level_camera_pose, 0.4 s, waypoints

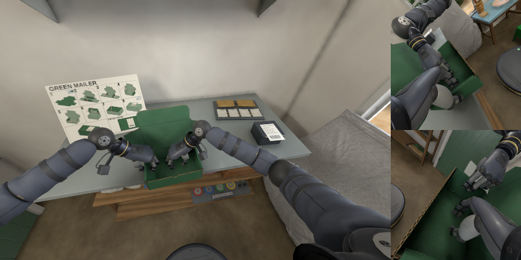R -77 571 351, -1 100 1, -98 -1 -20, 30, tips 15 28 123, 24 73 125, 6 73 125, -10 41 65, -22 39 59. L -198 535 308, -2 100 0, -98 -2 -18, 13, tips 17 -31 124, 23 -60 124, 6 -60 123, -10 -43 56, -22 -42 51. Base. Camera 1428, 0 70 71, 100 0 0
R481643338499600501402499480030t500500500i500500500m500500500r500500500l500500500 L450634327498600500402498482013t500500500i500500500m500500500r500500500l500500500 B500500500

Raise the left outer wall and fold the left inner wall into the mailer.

R482645338500600500402500479038t500493501i500500501m500501501 L450634327499600500403499476018t501502500i500498500m500498500 B500500501
